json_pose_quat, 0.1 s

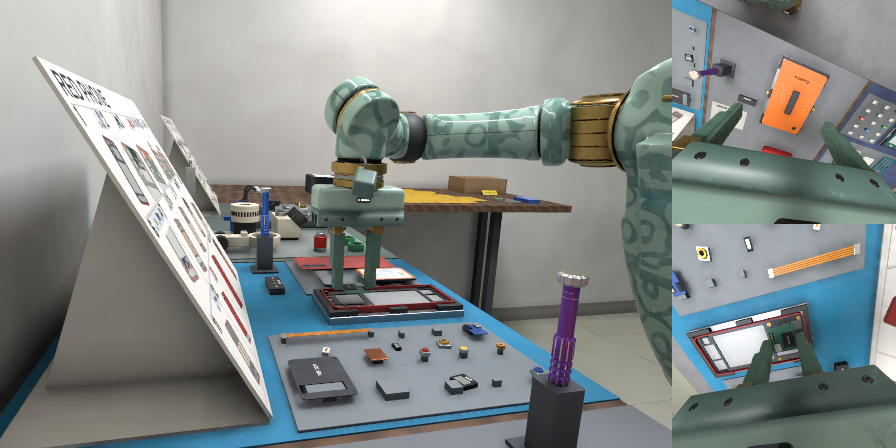R 538 -264 43, 0 0 -100, 99 -15 0, 33. L 535 224 234, 0 0 -100, 0 100 0, 110. Base. Camera 807 268 221, -40 -90 -18, -91 40 5
{"right": {"position": [0.538, -0.264, 0.043], "rotation": [0.003, -0.760, -0.650, 0.001], "gripper": 0.033}, "left": {"position": [0.535, 0.224, 0.234], "rotation": [0.001, 0.000, -1.000, 0.000], "gripper": 0.110}, "base": [0.000, 0.000, 0.000]}

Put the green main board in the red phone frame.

{"right": {"position": [0.536, -0.284, 0.038], "rotation": [0.001, -0.759, -0.651, 0.003], "gripper": 0.031}}
